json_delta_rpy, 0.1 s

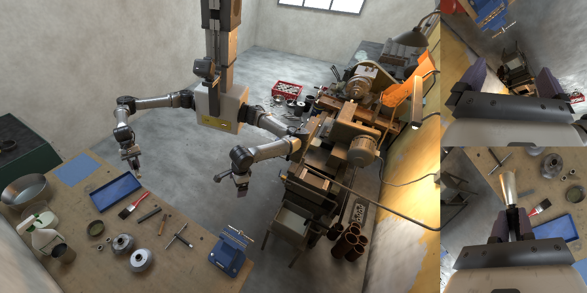R 608 -218 1239, 34 42 -84, 78 -63 0, 21. L 556 316 1304, 3 -2 -100, -78 -62 -1, 94. Base. Camera 1092 467 2075, -66 -29 -70, -40 92 0

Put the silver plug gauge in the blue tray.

{"right": {"grip": 0.00}, "base": {"forward": 7.2, "left": -1.3, "turn_left": -1.0}}
